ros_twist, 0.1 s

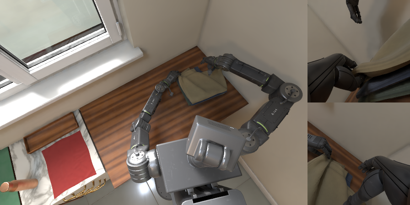R 546 -269 200, 0 0 -100, 98 18 0, 79, tips 12 -6 104, 18 85 105, 3 85 105, -11 86 102, -23 84 88. L 622 -128 46, 42 -57 -71, -42 57 -71, 0, tips 16 -41 101, 20 -54 107, 2 -46 105, -11 -41 102, -23 -43 92. Base. Camera 50 124 1068, 37 -3 -93, -21 -98 -5

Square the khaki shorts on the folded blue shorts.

right_twist: {linear: {x: 0.032, y: 0.018, z: -0.029}, angular: {x: -0.03, y: 0.03, z: -0.09}}
right_gripper: {position: 0.078}
right_thumb: {thumb_x: 0.000, thumb_y: 0.011, thumb_z: 0.004}
right_index: {index_x: 0.001, index_y: -0.009, index_z: 0.005}
right_middle: {middle_x: 0.000, middle_y: 0.000, middle_z: 0.000}
right_ring: {ring_x: 0.000, ring_y: 0.000, ring_z: 0.000}
right_little: {little_x: 0.000, little_y: 0.000, little_z: 0.000}
left_twist: {linear: {x: 0.000, y: 0.000, z: 0.000}, angular: {x: 0.00, y: 0.00, z: 0.00}}
left_gripper: {position: 0.000}
left_thumb: {thumb_x: 0.000, thumb_y: 0.000, thumb_z: 0.000}
left_index: {index_x: 0.000, index_y: 0.000, index_z: 0.000}
left_middle: {middle_x: 0.000, middle_y: 0.000, middle_z: 0.000}
left_ring: {ring_x: 0.000, ring_y: 0.000, ring_z: 0.000}
left_little: {little_x: 0.000, little_y: 0.000, little_z: 0.000}
cmd_vel: {linear: {x: 0.000, y: 0.000}, angular: {z: 0.00}}
